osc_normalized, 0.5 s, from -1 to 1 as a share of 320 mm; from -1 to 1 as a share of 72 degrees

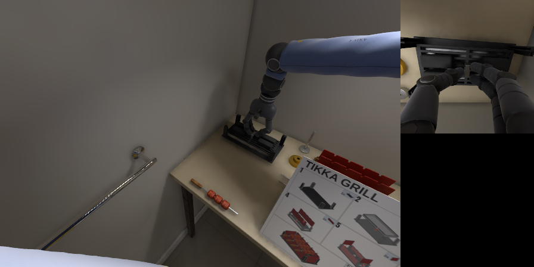R 798 131 76, -1 6 -100, 17 98 6, 11, tips 0 -18 176, 15 16 178, -15 16 177. Base. Camera 130 39 661, 62 36 -69, 50 -87 0

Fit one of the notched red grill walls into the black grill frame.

[-0.019, -0.245, 0.090, 0.002, -0.002, 0.252, 0.83, 0.000, -0.002, 0.003, 0.000, 0.004, 0.002, 0.000, 0.002, 0.003, 0.000, -0.001, -0.001]
